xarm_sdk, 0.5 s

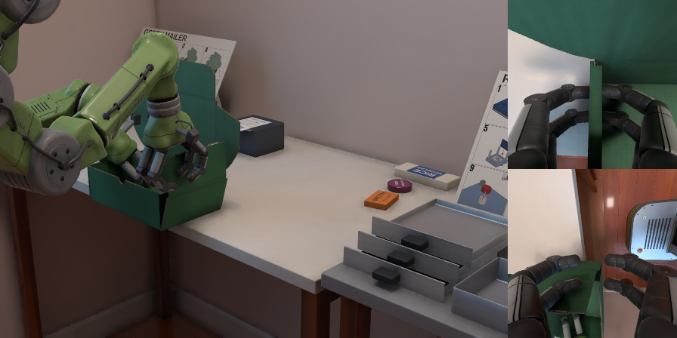R 422 -116 892, 16 3 -99, -99 5 -16, 29, tips 18 -22 131, 18 23 131, -18 23 131, -18 -23 130. L 550 188 796, 54 6 -84, 0 -100 -7, 5, tips 20 15 129, 18 -6 128, -18 -5 128, -18 16 126. Base. Camera -405 -1137 1373, 67 66 -33, 70 -71 -1
right.set_servo_cartesian([421.7, -115.7, 892.2, -170.8, 2.0, -92.9])
right.set_gripper_position(194)
right.move_thumb(18.1, -22.2, 130.5)
right.move_index(18.4, 22.5, 130.7)
right.move_middle(-18.4, 22.5, 130.8)
right.move_ring(-18.4, -22.6, 130.5)
left.set_servo_cartesian([549.8, 188.3, 796.1, -175.4, -32.6, -2.6])
left.set_gripper_position(35)
left.move_thumb(19.8, 14.8, 129.1)
left.move_index(18.4, -6.4, 128.0)
left.move_middle(-18.4, -5.1, 128.4)
left.move_ring(-18.4, 16.4, 126.3)
base.move(0.0, 0.0, 0.0)

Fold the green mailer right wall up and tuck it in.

right.set_servo_cartesian([438.0, -89.3, 891.5, -166.2, 0.3, -71.6])
right.set_gripper_position(196)
right.move_thumb(18.1, -22.4, 130.5)
right.move_index(18.4, 22.8, 130.8)
right.move_middle(-18.4, 22.3, 131.1)
right.move_ring(-18.4, -22.3, 131.4)
left.set_servo_cartesian([547.9, 188.4, 783.3, -175.1, -33.3, -2.9])
left.set_gripper_position(0)
left.move_thumb(18.7, -2.4, 117.3)
left.move_index(18.4, 16.5, 109.4)
left.move_middle(-18.4, 17.2, 109.1)
left.move_ring(-18.4, -1.8, 114.7)
